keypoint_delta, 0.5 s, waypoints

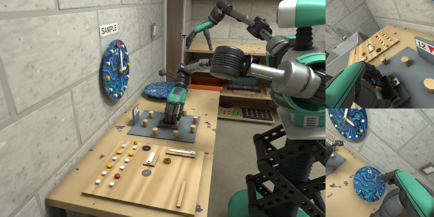R 188 233 1251, 0 100 0, -97 0 25, 96, tips 15 -12 123, 21 106 124, 4 106 125, -13 107 122, -28 104 102. L 32 482 952, -13 99 -6, 28 10 95, 51, tips 16 -10 125, 21 -76 125, 4 -75 125, -12 -75 121, -28 -71 109. Base. Camera 528, 0 42 91, 100 0 0

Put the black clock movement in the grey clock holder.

R500500500 L501501500505499492514506521t499476497i500512498m500508498r500503500l500500500 B500500500
